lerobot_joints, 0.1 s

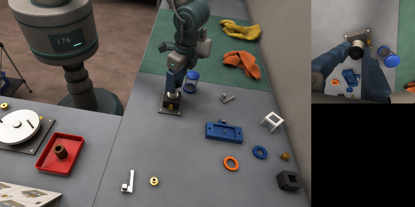R joints -24 56 74 0 50 2, 647 270 901, -1 0 -100, -36 93 0, 33. Torso joints 248. Camera 1029 -79 1390, -53 36 -77, 50 86 6
{"j1.pos": -23.6, "j2.pos": 56.4, "j3.pos": 74.1, "j4.pos": 0.1, "j5.pos": 49.7, "j6.pos": 2.4, "grip.pos": 36, "t1.pos": 248.4}

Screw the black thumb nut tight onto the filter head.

{"j1.pos": -23.4, "j2.pos": 57.3, "j3.pos": 72.2, "j4.pos": -0.1, "j5.pos": 50.3, "j6.pos": 33.7, "grip.pos": 30, "t1.pos": 248.4}
